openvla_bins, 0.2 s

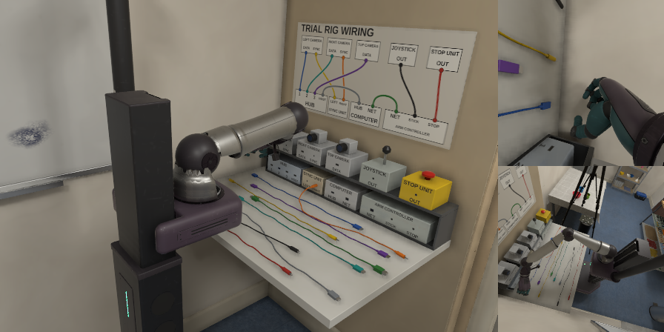R 24 -42 1728, -3 45 89, -100 -9 2, 25, tips 16 19 106, 16 75 108, 6 43 74, -10 41 66, -21 39 59. Base. Camera 683, 4 -93 -36

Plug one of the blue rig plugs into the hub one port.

126 143 137 132 118 120 66 128 128 128 128 128 128 128 128 128 128 128 128 128 128 128 128 128 128
